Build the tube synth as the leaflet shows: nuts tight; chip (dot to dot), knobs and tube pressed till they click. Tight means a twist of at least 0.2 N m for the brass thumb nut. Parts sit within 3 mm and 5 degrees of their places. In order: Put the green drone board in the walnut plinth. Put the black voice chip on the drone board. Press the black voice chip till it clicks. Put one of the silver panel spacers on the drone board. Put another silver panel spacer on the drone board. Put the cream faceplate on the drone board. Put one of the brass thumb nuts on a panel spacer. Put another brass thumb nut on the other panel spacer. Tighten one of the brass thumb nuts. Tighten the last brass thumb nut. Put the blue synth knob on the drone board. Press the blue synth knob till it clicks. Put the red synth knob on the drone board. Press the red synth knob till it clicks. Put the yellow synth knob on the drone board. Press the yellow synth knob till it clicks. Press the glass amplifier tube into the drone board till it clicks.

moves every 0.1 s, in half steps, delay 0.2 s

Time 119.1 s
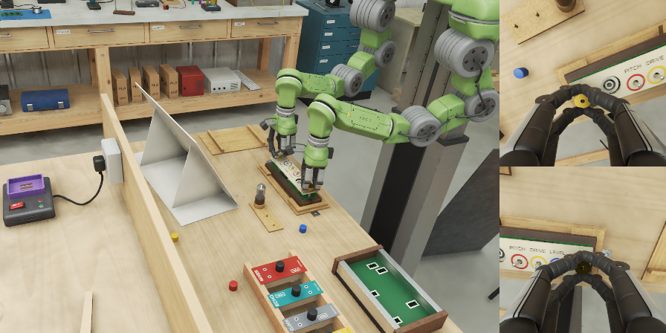C533 R542689570500600500445500583000t518497646i518503645m482503646r482496645e598639621 L563689526500600500498500600000t519503646i518494647m482497645r482506645e638640540

R502498502500624500500 L500498500500624500500
R500498502502624500500 L500498502500624500500
R500500500502624500500i500460466m500457462 L502498502500622500500
R502500500500624500500 L502500502500624500500
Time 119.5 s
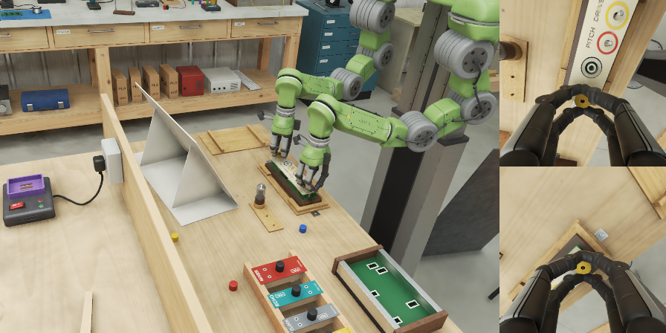C533 R542689570500600500541500591000t518497646i518502645m482503646r482497645e598643621 L563689526500600500584500555000t519503646i518494647m482497645r482506645e637644540

R502498502500622500500 L500500502500624500500
R502498502500622500500 L502498502500624500500
R502500500500624500500e497508496 L502498502500622500500e496504499
R502500500500624500500i500461467m500455461e498498498 L502498502500622500500e498496500
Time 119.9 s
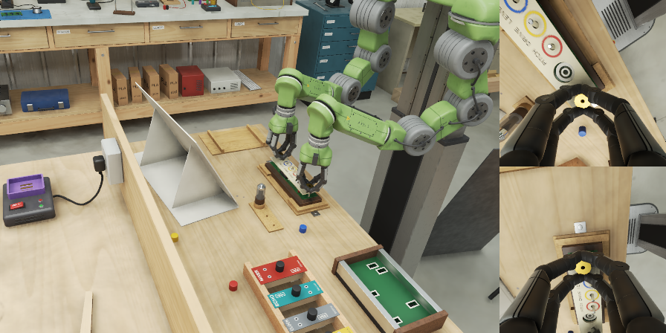C533 R542689570500600500597500525000t518495646i518502645m482505647r482497645e597648620 L563689526500600500595500469000t519503646i518494647m482497645r482506646e636647540

R502500500500622498500e498494498 L502498502500624500500
R502500500500624498500 L502500500498624500500e498498500
R502500500500624500500e498500498 L500500500498624500500
R502498500500624500500 L500498500500624500500e498494500
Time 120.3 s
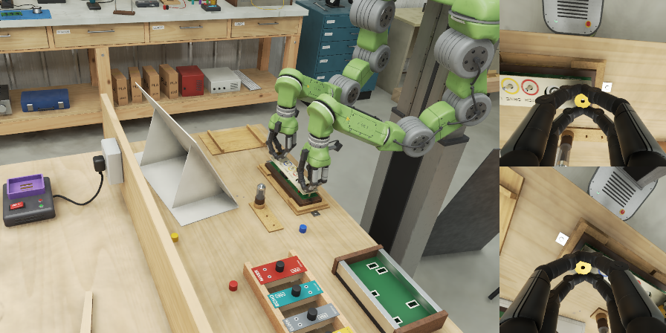C533 R542689570500600500580500440000t518495646i518501644m482505647r482497645e597649620 L563689526500600501536501407000t519503646i518494647m482497645r482506646e636648540

R502498500500622500500e498498498 L502498500500624500500
R502500500500624498500t500534475e498498498 L502500502500624500500e500500500
R502500502500624500500 L502500502500624500500
R502500502500624500500e498504498 L502498502500624500500e500498500
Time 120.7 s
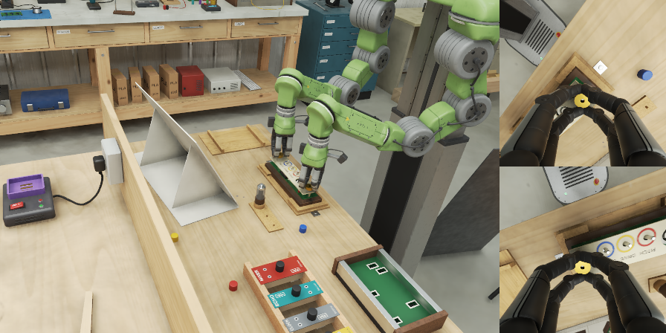C533 R542689570500600500504500400000t518494647i518501644m482505647r482497645e597649619 L563689526500600500450500413000t519503646i518494647m482497645r482506645e636648540

R502500500500622500500e498498498 L502498500500624500500e500498500
R502500502500624500500 L502498500500624502500
R502500502500624500500 L502498502500622502500
R502498500500624500500e495514497 L502498502500624500500
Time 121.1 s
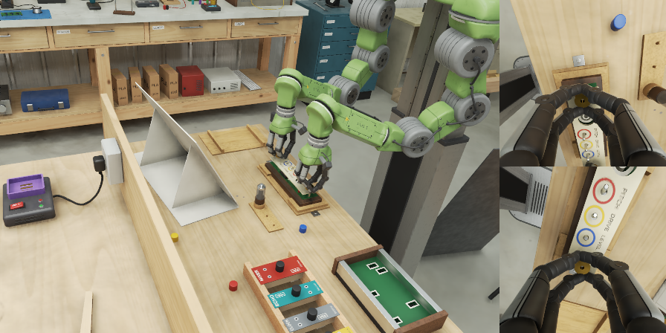C533 R542689570500600500433500426000t518493647i518501643m482505647r482497645e597649619 L563689526501600500404501474000t519503646i518494647m482497645r482506645e635648540

R502498500500616500500 L502500500498616500500e496510499
R502498500500574500500 L502500500500574500500
R502498500500528500500 L502498502500528500500
Lt500471479i500544465m500539469r500460469
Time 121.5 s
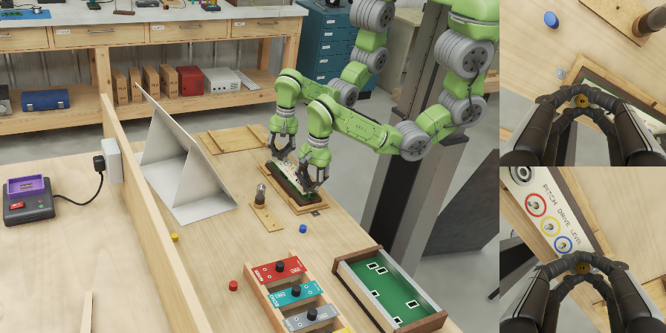C533 R542689570500600501401500516000t518493647i518501643m482506647r482497645e596652618 L563689526500600500425500566000t519503646i518494647m482497645r482506645e635651540

Rt500531480i500467476m500460469r500535474 Lt500476485i500537474m500532477r500466477
R502498502498492500500t500528483i500471480m500463474r500531478 L502498500500492500500t499478486i500535476m500530479r500468479
R502498502498452500500t500520488i500480487m500473482r500522486 L502498500500452500500t499485491i500526483m500522486r500476486
R502498500500406500500t500505496i500498498m500492494r500504497 L502496502500406500500t499500497i500507494m500504496r500494496
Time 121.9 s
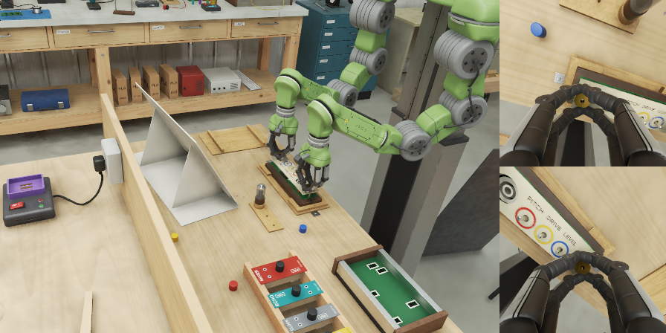C533 R542689570500600501404500528000t518493647i518501643m482506647r482497645e596653618 L563689526500600500433500575000t519503646i518494647m482497645r482506646e635651540

R502496500500382502500t500492500i500513503m500508499r500490501 L502496502500382500500t500510500i500493499m500490501r500507500
R502494502500378502500t500491500i500514503m500511500r500488502 L502496502500378502500t500510501i500491500m500490501r500509501
R502494502500376500500i500512503m500513502r500488502e505474503 L502496502500376500500e504486501
R502498502500376500500t500497500m500507501 L502498500500376500500m500495501
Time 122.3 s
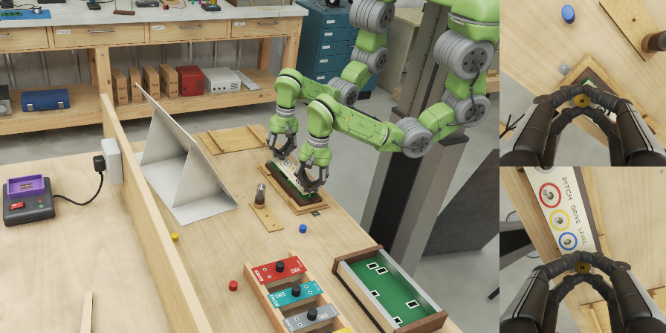C533 R542689570500600500401500484000t518493647i518502643m482504645r482497644e596651619 L563689526501600500408501539000t518506645i518494646m482495645r482506645e635648540

R500500500500378500500m500502501r500497501 L500498500500378500500
R500500500500378500500 L502500500500378500500
R502498502500378500500r500501500 L500498502500378500500
R502498502500378500500r500501500 L502498502500378500500
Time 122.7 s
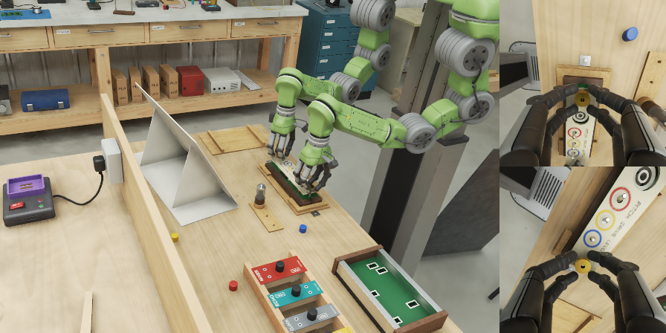C533 R542689570500600500460500408013t518485647i518515646m482515646r482485646e597646620 L563688526500600500418500443013t518514647i518486646m482486646r482514646e636644540

R502500502500378500500 L502498502500378500500
R502498502498378500500 L502500502500376500500
R502498502498378500500e503492504 L500500500500376500500e500488500
R500498500500376500500 L500498502500378500500
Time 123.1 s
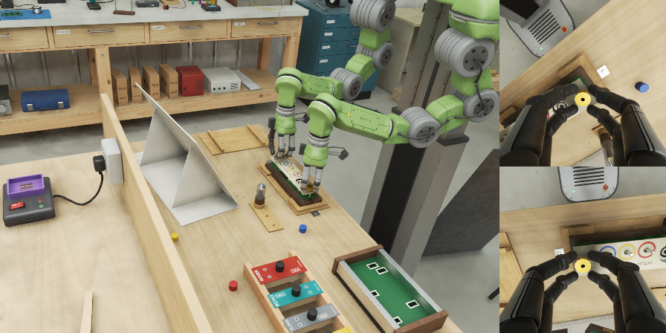C533 R542689570500600501546500411014t518485646i518515646m482515647r482485647e598642620 L563688526500600500492500400013t518515647i518485646m482485647r482515646e638639540

R500500500500376502500 L502498500500378500500e500500500
R502498500500378502500e502492502 L502498502500378500500e500504500
R502498502500378500500e502502500 L502500502500378500500e498504500
R502498502500378500500e498504498 L502500502500378500500e498500500
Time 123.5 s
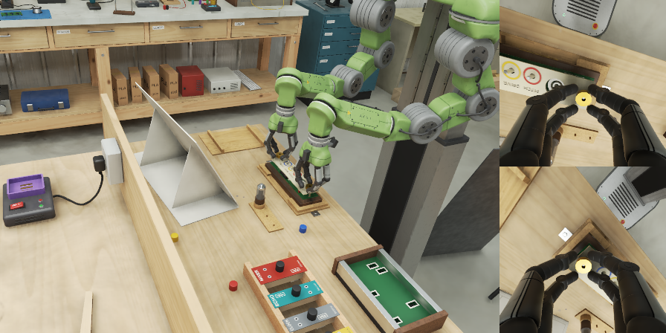C533 R542689570500600500598500480014t518485646i518515646m482515647r482485647e598640621 L563688526500600500572500431013t518515647i518485646m482485647r482515646e638637540

R502500502498378500500 L502498500500378500500e500500500
R502500500498376500500e503492504 L502498500500376500500e500502500
R500498502500378500500e500498500 L502498500500376500500e500500500
R502500502500378500500e498506498 L502500502500378500500e500500500
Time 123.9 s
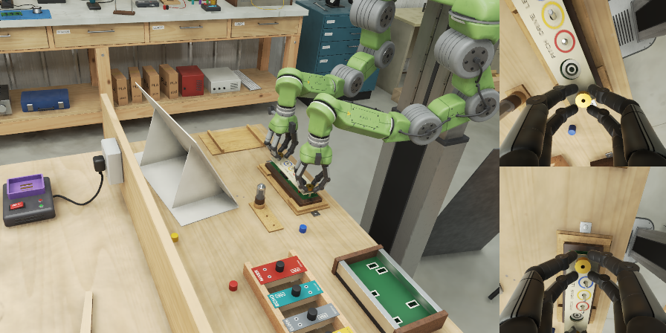C533 R542689570500600500584500554014t518485646i518515646m482515647r482485647e598639621 L563689526500600500600500501013t518515647i518485646m482485647r482515646e638637540

R502498500500378500500e500506500 L500498502500378500500e500502500
R502500500500378500500 L502500502500378500500
R500500500498376500500 L502500500498378500500e500500500
R502502502498376500500e500490502 L502502500498376500500e500504500
